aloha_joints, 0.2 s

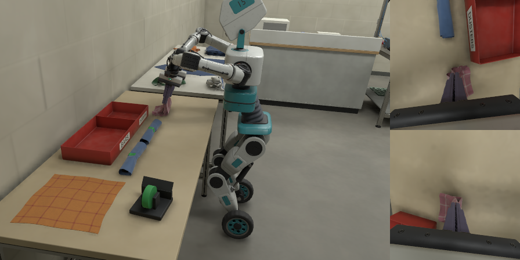R joints 112 12 -110 96 98 -66 -9, 476 15 96, 22 9 -97, -98 0 -22, 2. L joints 112 38 -111 111 92 -73 -18, 475 150 96, 22 0 -97, 97 0 22, 2. Torso joints 294. Base. Camera 43 1951 770, 12 -90 -42, -99 -16 5
[1.962, 0.658, -1.945, 1.934, 1.602, -1.270, -0.322, 0.02, 1.947, 0.208, -1.916, 1.675, 1.712, -1.159, -0.159, 0.02, 0.294, 0.000, 0.000, 0.000]

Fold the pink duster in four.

[1.950, 0.676, -1.962, 2.002, 1.548, -1.251, -0.262, 0.00, 1.945, 0.213, -1.935, 1.748, 1.657, -1.129, -0.079, 0.00, 0.294, 0.000, 0.000, 0.000]
